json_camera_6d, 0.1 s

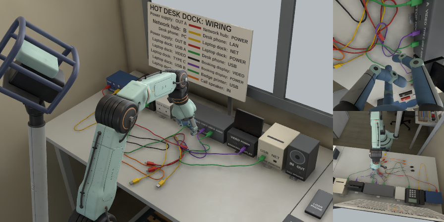R 92 77 1716, 24 78 58, 97 -24 -8, 28, tips 0 29 102, 16 9 146, -16 10 146. Base. Camera 1179, -7 -81 -58
{"arm": {"position": [0.092, 0.077, 1.716], "rotation": [-0.072, -0.580, 0.811, 0.967, -0.239, -0.085], "gripper": 0.028, "thumb": [0.000, 0.029, 0.102], "index": [0.016, 0.009, 0.146], "middle": [-0.016, 0.010, 0.146]}, "base": [0.000, 0.000, 0.000]}

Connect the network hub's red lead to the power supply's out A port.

{"arm": {"position": [0.092, 0.078, 1.716], "rotation": [-0.072, -0.580, 0.812, 0.967, -0.239, -0.085], "gripper": 0.028, "thumb": [0.000, 0.029, 0.103], "index": [0.016, 0.009, 0.146], "middle": [-0.017, 0.010, 0.146]}, "base": [-0.001, 0.031, 0.000]}
